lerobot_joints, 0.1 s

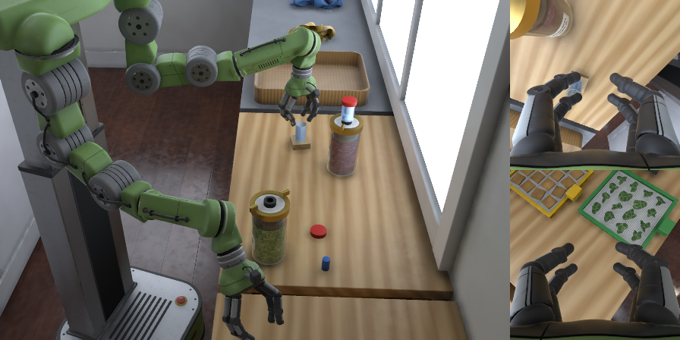R joints 15 -7 62 50 144 82 -93, 641 -395 113, 52 -35 -78, -56 -83 0, 60, tips 18 -38 147, 18 38 147, -18 38 147, -18 -38 147. L joints 22 -4 88 25 57 -144 82, 505 365 163, -1 -1 -100, -68 -73 2, 42, tips 18 29 147, 18 -29 147, -18 -29 147, -18 29 147. Torso joints 759. Base. Camera 881 -1112 1111, -26 75 -61, 94 33 0
{"right_j1.pos": 14.6, "right_j2.pos": -6.9, "right_j3.pos": 62.3, "right_j4.pos": 50.2, "right_j5.pos": 144.1, "right_j6.pos": 81.6, "right_j7.pos": -93.5, "right_grip.pos": 48, "right_thumb_x.pos": 18.3, "right_thumb_y.pos": -38.0, "right_thumb_z.pos": 146.7, "right_index_x.pos": 18.4, "right_index_y.pos": 38.0, "right_index_z.pos": 146.8, "right_middle_x.pos": -18.4, "right_middle_y.pos": 37.6, "right_middle_z.pos": 146.8, "right_ring_x.pos": -18.4, "right_ring_y.pos": -37.5, "right_ring_z.pos": 146.6, "left_j1.pos": 21.7, "left_j2.pos": -3.9, "left_j3.pos": 88.2, "left_j4.pos": 25.4, "left_j5.pos": 57.0, "left_j6.pos": -143.6, "left_j7.pos": 82.4, "left_grip.pos": 33, "left_thumb_x.pos": 18.2, "left_thumb_y.pos": 29.0, "left_thumb_z.pos": 146.6, "left_index_x.pos": 18.4, "left_index_y.pos": -29.0, "left_index_z.pos": 146.8, "left_middle_x.pos": -18.4, "left_middle_y.pos": -28.8, "left_middle_z.pos": 146.7, "left_ring_x.pos": -18.4, "left_ring_y.pos": 29.1, "left_ring_z.pos": 146.7, "t1.pos": 758.9, "forward.pos": 0.0, "left.pos": 0.0, "turn_left.pos": 0.0}

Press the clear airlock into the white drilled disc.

{"right_j1.pos": 14.5, "right_j2.pos": -6.8, "right_j3.pos": 62.3, "right_j4.pos": 50.3, "right_j5.pos": 144.0, "right_j6.pos": 81.6, "right_j7.pos": -93.5, "right_grip.pos": 48, "right_thumb_x.pos": 18.3, "right_thumb_y.pos": -38.1, "right_thumb_z.pos": 146.9, "right_index_x.pos": 18.4, "right_index_y.pos": 38.3, "right_index_z.pos": 146.8, "right_middle_x.pos": -18.4, "right_middle_y.pos": 37.9, "right_middle_z.pos": 146.9, "right_ring_x.pos": -18.4, "right_ring_y.pos": -37.9, "right_ring_z.pos": 147.0, "left_j1.pos": 26.3, "left_j2.pos": -1.2, "left_j3.pos": 86.9, "left_j4.pos": 21.2, "left_j5.pos": 51.9, "left_j6.pos": -136.8, "left_j7.pos": 97.2, "left_grip.pos": 34, "left_thumb_x.pos": 18.2, "left_thumb_y.pos": 29.4, "left_thumb_z.pos": 146.4, "left_index_x.pos": 18.4, "left_index_y.pos": -28.5, "left_index_z.pos": 146.2, "left_middle_x.pos": -18.4, "left_middle_y.pos": -29.1, "left_middle_z.pos": 147.0, "left_ring_x.pos": -18.4, "left_ring_y.pos": 29.1, "left_ring_z.pos": 146.0, "t1.pos": 758.5, "forward.pos": 0.0, "left.pos": 0.1, "turn_left.pos": 0.0}
